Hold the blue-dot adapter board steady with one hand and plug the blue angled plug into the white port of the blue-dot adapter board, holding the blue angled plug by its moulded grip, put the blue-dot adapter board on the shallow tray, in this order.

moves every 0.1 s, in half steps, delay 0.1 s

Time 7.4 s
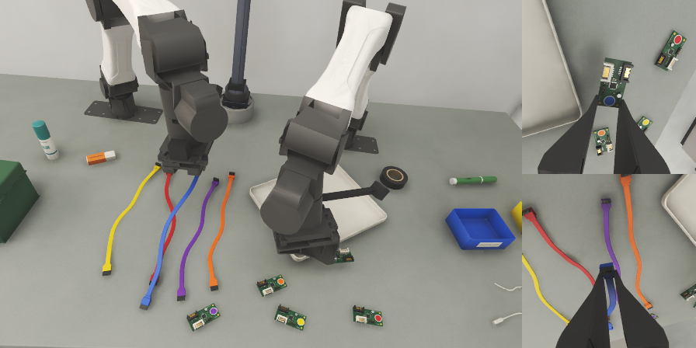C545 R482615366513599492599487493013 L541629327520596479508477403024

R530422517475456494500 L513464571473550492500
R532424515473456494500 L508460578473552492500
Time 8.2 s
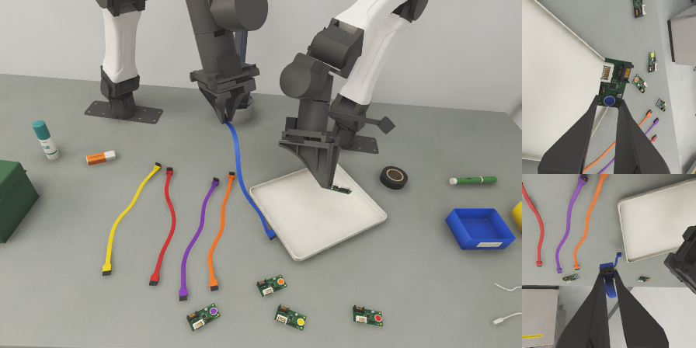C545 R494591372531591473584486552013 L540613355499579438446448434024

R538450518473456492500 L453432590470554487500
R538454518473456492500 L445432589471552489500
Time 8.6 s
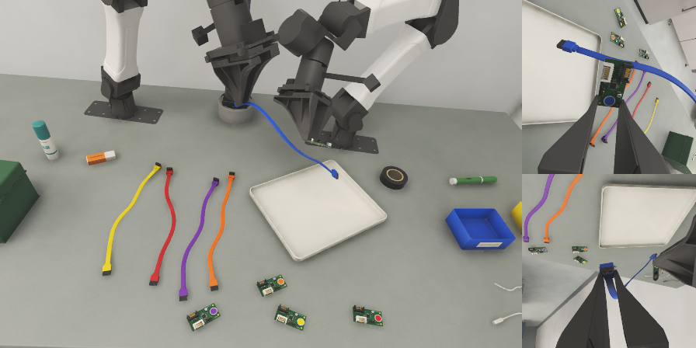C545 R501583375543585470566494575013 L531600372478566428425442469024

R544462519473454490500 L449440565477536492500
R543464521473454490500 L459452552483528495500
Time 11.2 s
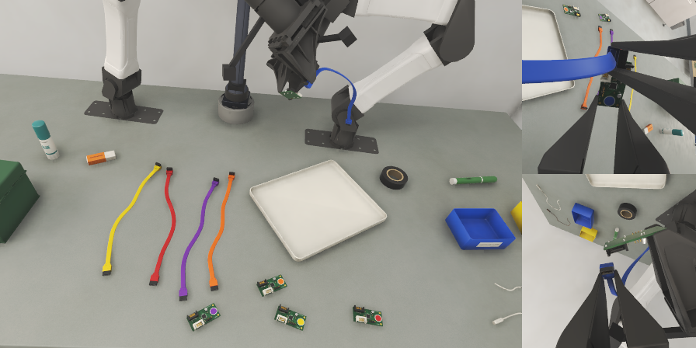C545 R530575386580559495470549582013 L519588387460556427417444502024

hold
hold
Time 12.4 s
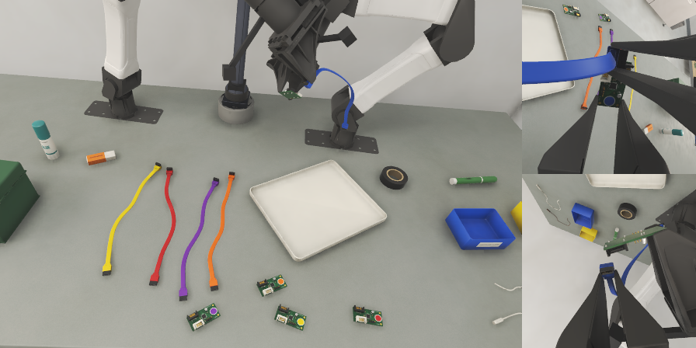C545 R530575386580559495470549582013 L519588387460556427417444502024

hold
hold
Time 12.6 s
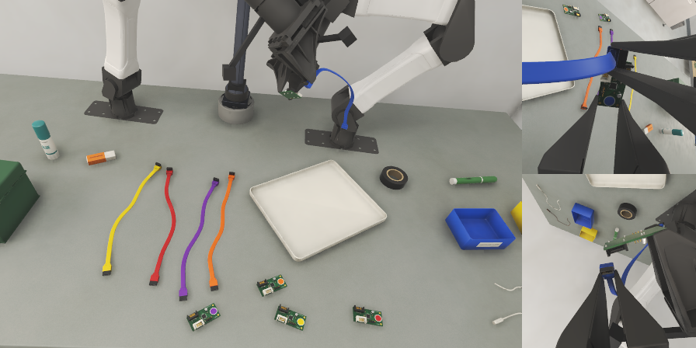C545 R530575386580559495470549582013 L519588387460556427417444502024

hold
hold
hold
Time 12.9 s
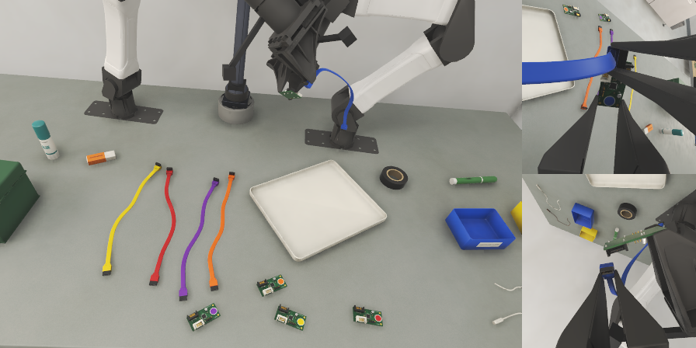C545 R530575386580559495470549582013 L519588387460556427417444502024

hold
hold
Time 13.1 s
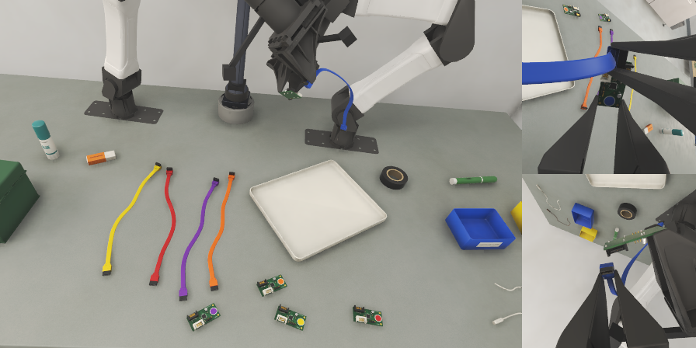C545 R530575386580559495470549582013 L519588387460556427417444502024

hold
hold
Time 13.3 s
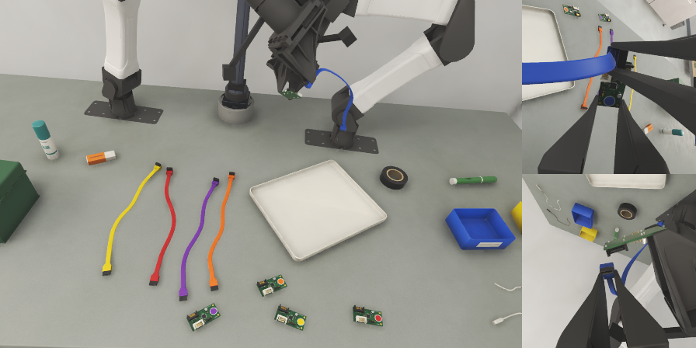C545 R530575386580559495470549582013 L519588387460556427417444502024

hold
hold
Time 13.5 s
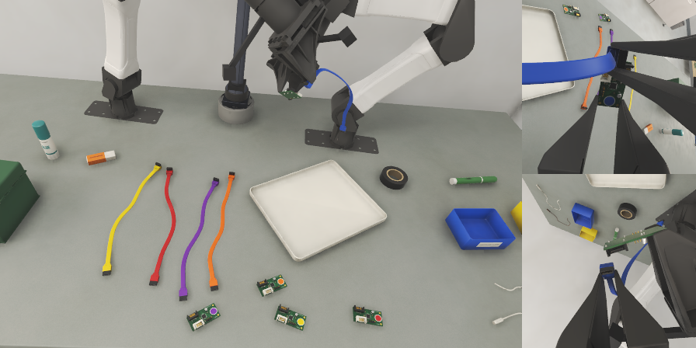C545 R530575386580559495470549582013 L519588387460556427417444502024

hold
hold
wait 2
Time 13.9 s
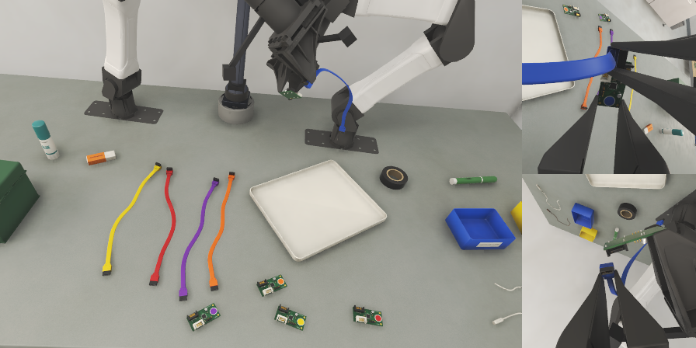C545 R530575386580559495470549582013 L519588387460556427417444502024

hold
hold
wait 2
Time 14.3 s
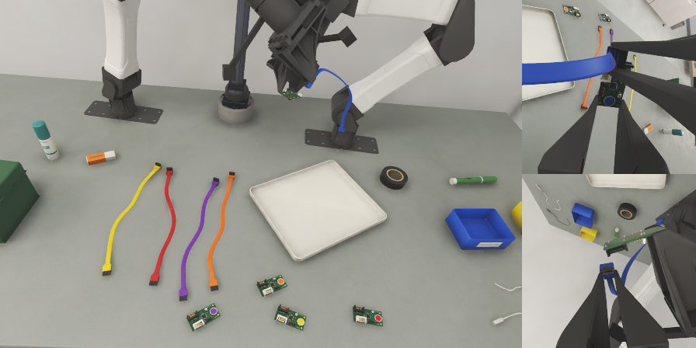C545 R530575386580559495470549582013 L519588387460556427417444502024

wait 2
R504504503498496498500
R504508503497494495500
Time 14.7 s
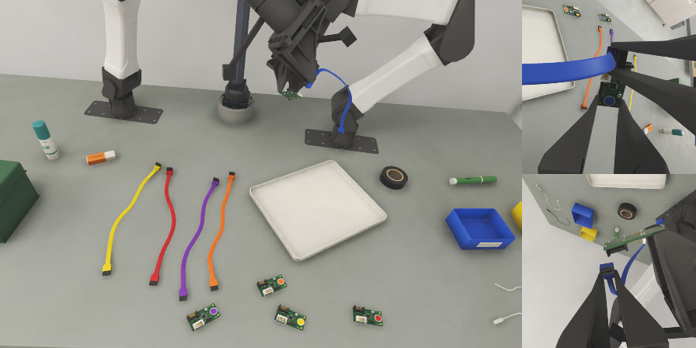C545 R530575386580559495470549582013 L519588387460556427417444502024

R507512507495492493500
R507510507491492491500
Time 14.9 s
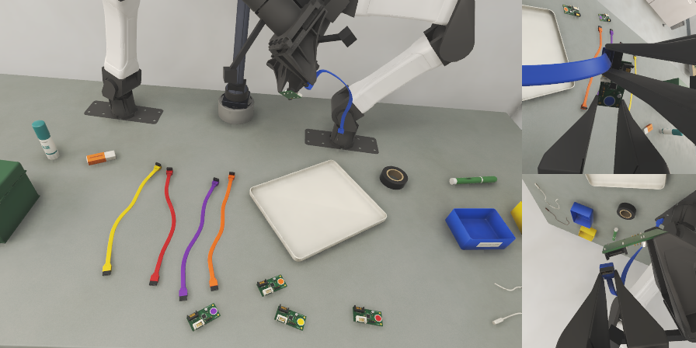C545 R530576386581559495469549581013 L519588387460556427417444502024

R508508503489494490500
R506508503490494488500
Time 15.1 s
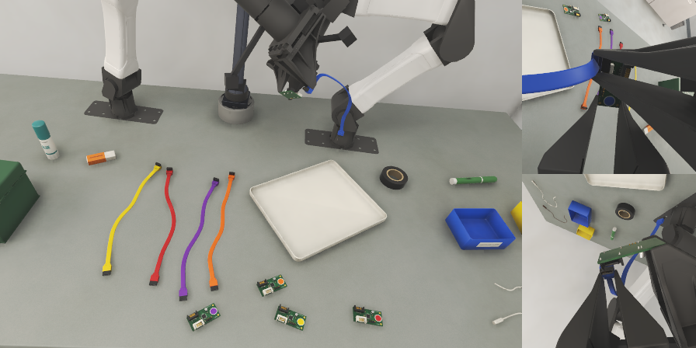C545 R531578387582557496468551580013 L519588387460556427417444502024

R508508503492494489500
R505512505491494491500
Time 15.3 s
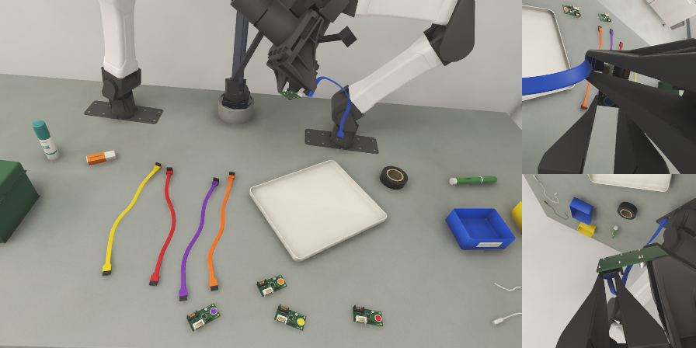C545 R532579386584554495469555578013 L519588387460556427417444502024

R502512502
R494512497
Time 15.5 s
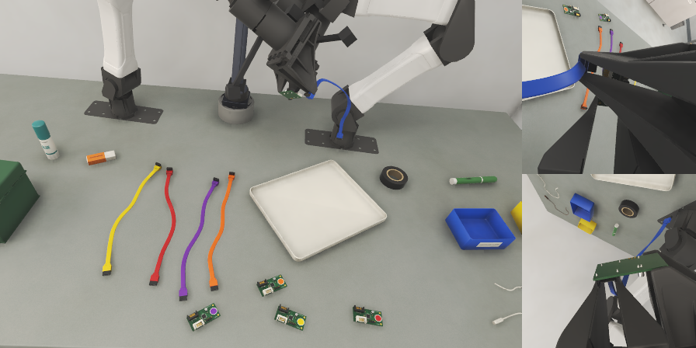C545 R532581387585552495469558576013 L519588387460556427417444502024

R494506499
R492500499
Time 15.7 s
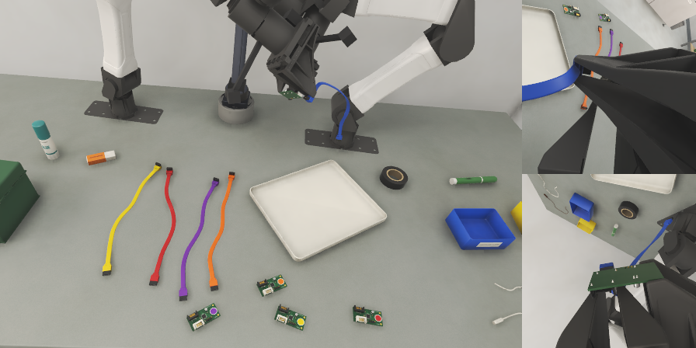C545 R532583386586551495469558575013 L519588387460556427417444502024

R490498498
R492498499
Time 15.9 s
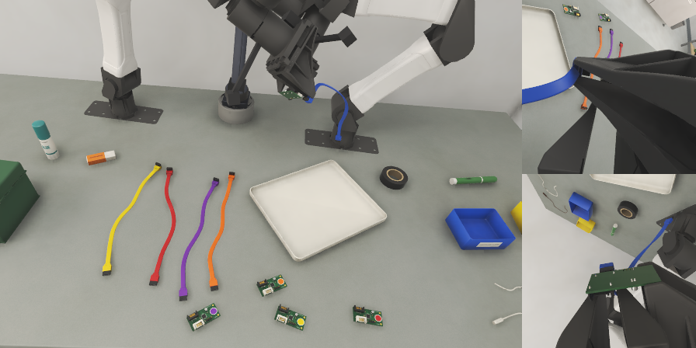C545 R531583386586551496469559575013 L519588387460556427417444502024

R494496499
hold
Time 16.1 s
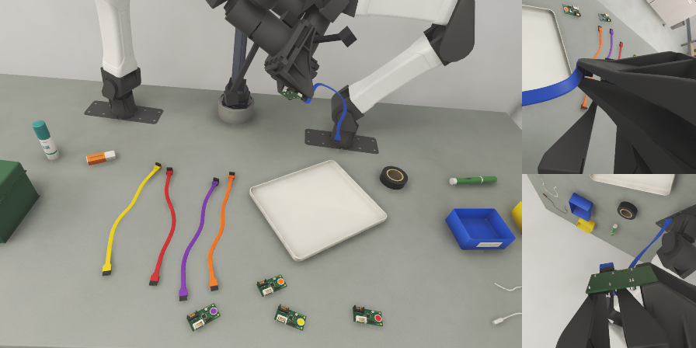C545 R531583386586551496469559575013 L519588387460556427417444502024

hold
hold
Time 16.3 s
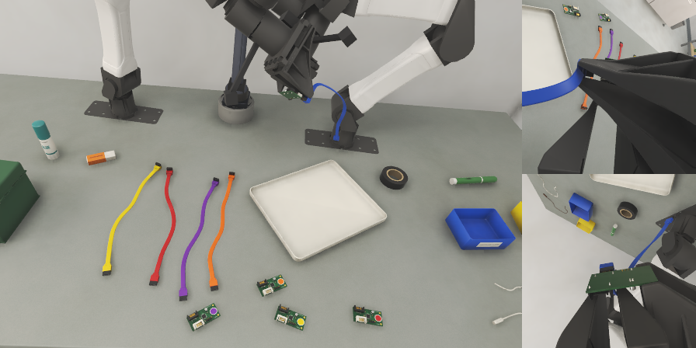C545 R531583386586551496469559575013 L519588387460556427417444502024

hold
hold
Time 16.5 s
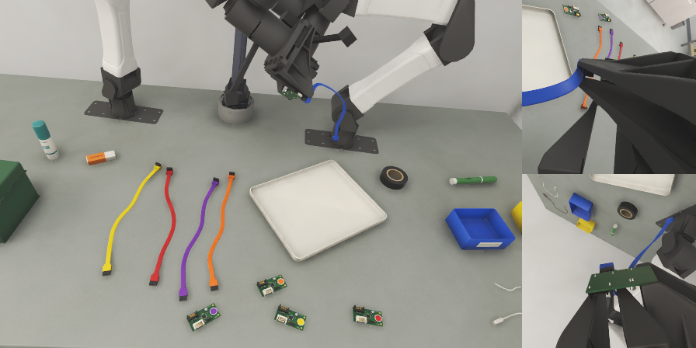C545 R531583386586551496469559575013 L519588387460556427417444502024

hold
hold
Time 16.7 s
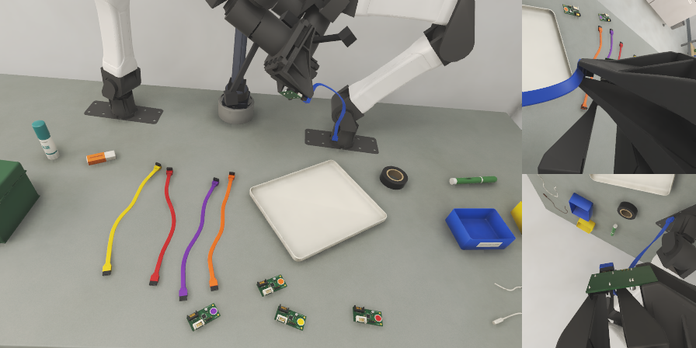C545 R531583386586551496469559575013 L519588387460556427417444502024

hold
hold
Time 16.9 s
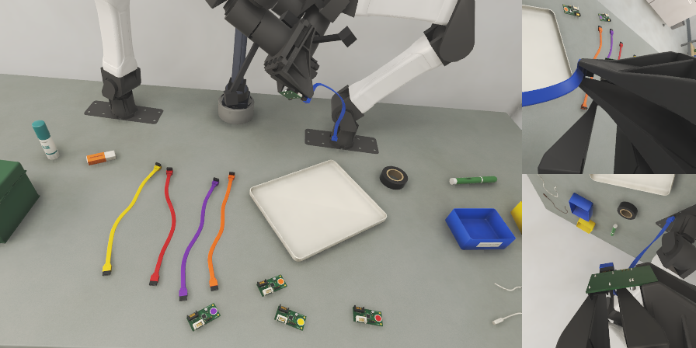C545 R531583386586551496469559575013 L519588387460556427417444502024

hold
hold
